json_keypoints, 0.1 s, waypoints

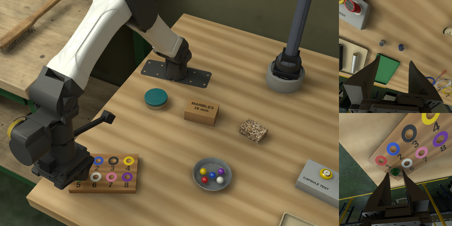R 472 -397 31, 17 -2 -98, 23 97 2, 34. L 398 293 110, -1 0 -100, -9 100 0, 75. Camera 897 -35 804, -63 -22 -74, -31 95 -1
{"right": {"points": [451.5, -394.8, 148.8, 466.1, -423.6, 30.1, 478.5, -371.0, 31.2]}, "left": {"points": [399.5, 294.0, 230.1, 393.6, 340.8, 109.9, 402.1, 246.2, 110.2]}}

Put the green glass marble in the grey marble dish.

{"right": {"points": [452.0, -394.8, 146.9, 466.6, -423.6, 28.2, 479.0, -371.0, 29.3]}}
